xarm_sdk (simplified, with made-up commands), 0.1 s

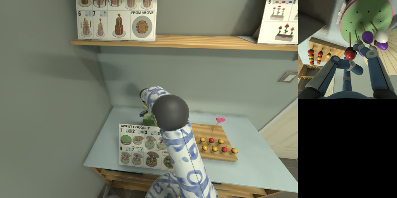R 544 157 1030, 21 -31 -93, 98 2 22, 36, tips 0 28 103, 23 12 151, -21 10 151. Base. Camera 24 162 1628, 76 10 -64, 12 -99 0
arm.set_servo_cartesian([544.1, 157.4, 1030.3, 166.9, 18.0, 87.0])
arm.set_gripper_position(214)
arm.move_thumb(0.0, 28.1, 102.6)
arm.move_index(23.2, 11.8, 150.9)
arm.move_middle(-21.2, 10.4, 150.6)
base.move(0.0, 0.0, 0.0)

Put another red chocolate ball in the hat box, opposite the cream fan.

arm.set_servo_cartesian([545.1, 174.9, 1012.0, 166.8, 17.7, 87.9])
arm.set_gripper_position(128)
arm.move_thumb(0.0, 28.6, 102.9)
arm.move_index(16.5, 10.8, 149.2)
arm.move_middle(-15.4, 9.5, 149.1)
